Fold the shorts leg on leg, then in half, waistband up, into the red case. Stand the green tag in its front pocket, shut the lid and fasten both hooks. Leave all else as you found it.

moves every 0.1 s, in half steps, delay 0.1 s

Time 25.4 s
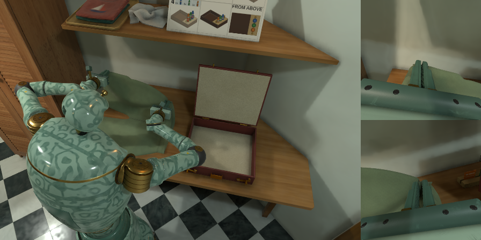C548 R489754514528518594596500472009e525739411 L401726548528518594596500472002e314711485

R529500510500506500500 L536500522500504500500 B487498511
R532498509500506500500 L537498523500506500500 B487497512
R534498510500504500500 L536498525500506500500 B486497513
R536498513500504500500 L542498528500506500500 B485497514
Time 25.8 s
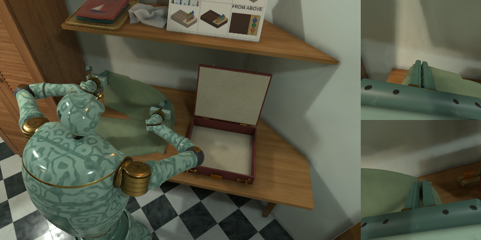C548 R489754514528518594596500472009e523738409 L401726549528518594596500472002e315712481

R533498511500506500500 L541498525503506499500 B485497514
R536498513500506500500 L543498529503506499500 B484497514
R537498512500506500500 L543498529500506500500 B484497514
R539498513500506500500e506488501 L545498530500506500500e539492520 B483497515
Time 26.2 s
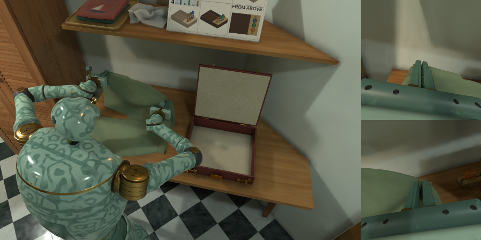C548 R489754514527518595596500472009e520736407 L401726549528517595596500472002e316713476

R539498513502506501500e506488501 L545498530500506500500 B483497515
R539498513500506500500 L545498530500506500500 B484497515
R539500513500506500500 L547498531500506500500 B484497515
R539498513500506500500 L545498530500506500500 B483497515
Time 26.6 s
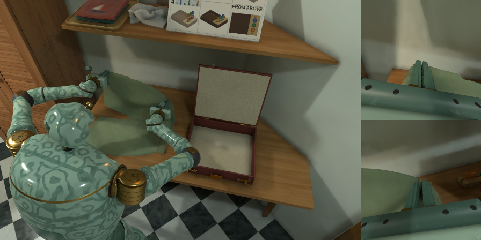C548 R488754514527518595596500472009e518734406 L401726549527518595596500472002e318712469

R537496512500506500500 L544498527500506500500 B483497514
R535496511500506500500 L542498528502506501500 B484497514
R536500513500506500500 L543500529502506501500 B484497514
R536500513500506500500 L543500529500506500500 B485497514
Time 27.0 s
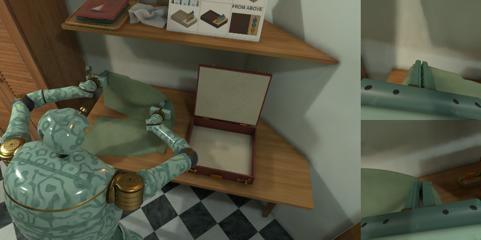C548 R488754514527518595596500472009e514732403 L401726549527518595596500472002e323712461

R534496510500506500500 L541496525501506498500 B485497513
R534498510500506500500 L538496526501506498500 B486498513
R531498510 L537498523500506500500 B487498512
R526498510500504500500 L533498523 B487498511
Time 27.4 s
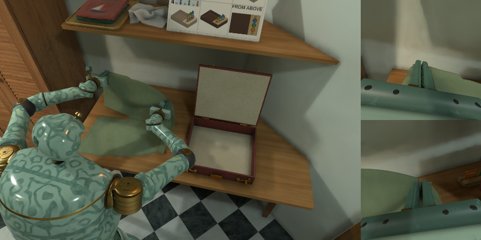C548 R488754514528518594596500472009e512732402 L401726548527517595596500472002e325712456

R527500509500506500500 L532498520500504500500 B488498511
R524496507 L529496518500504500500 B489498510
R523498508500504500500 L526498519500504500500 B490498509
R523500508 L525500516 B491498508
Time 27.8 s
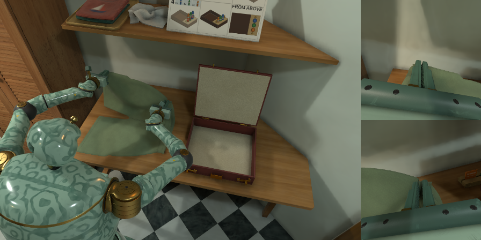C548 R488754514527518595596500472009e509731401 L400726548527518595596500472002e329711450

R519498506502502501500 L522498515502504501500 B492498508
R516498504502502501500 L518498513 B492499507
R512498502500504500500 L513498510 B494499505
R508496502 L510498506500502500500 B495499504
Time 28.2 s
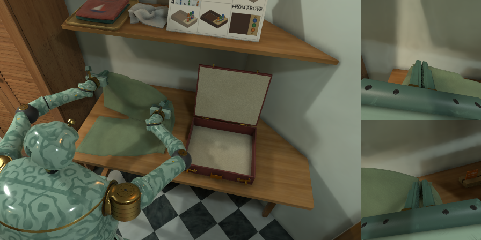C548 R488755514527517595596501473009e508730400 L400726549527517595596500472002e333711446

R508498502 L510498506 B496499503
R504498500 B498500502
R503498499 L503496499
hold
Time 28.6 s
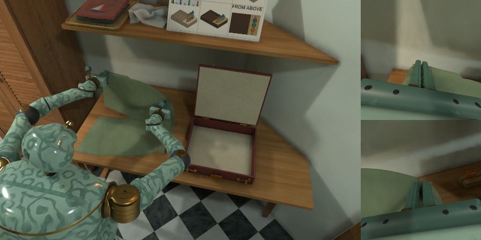C548 R488754514527518595596500473009e507730399 L400726548527518595596500472002e335711444

hold
hold
hold
hold
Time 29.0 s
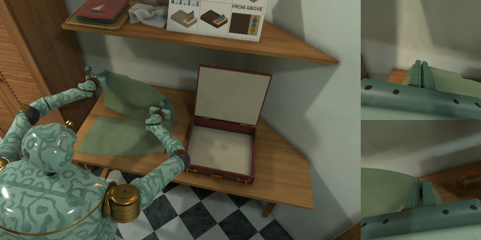C548 R488754514527518595596500473009e507730400 L400726548527518595596500472002e335711444

hold
hold
hold
hold
